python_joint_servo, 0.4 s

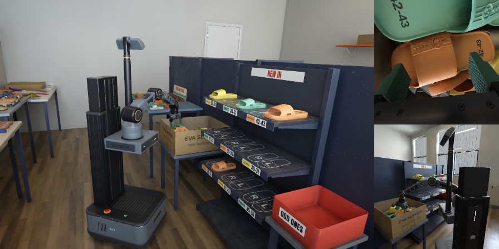R joints -81 63 57 -9 54 121, 177 615 750, 14 9 -99, 56 81 15, 94. Torso joints 399. Base. Camera 917 -1468 1375, -28 92 -27, 95 30 3
arm.servo_j([-1.420, 1.103, 0.991, -0.157, 0.943, 2.113])
arm.gripper.move(0.094)
torso.move(0.399)
base.move(0.000, 0.000, 0.000)

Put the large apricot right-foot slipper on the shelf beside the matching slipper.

arm.servo_j([-1.413, 1.168, 0.964, -0.148, 0.920, 2.095])
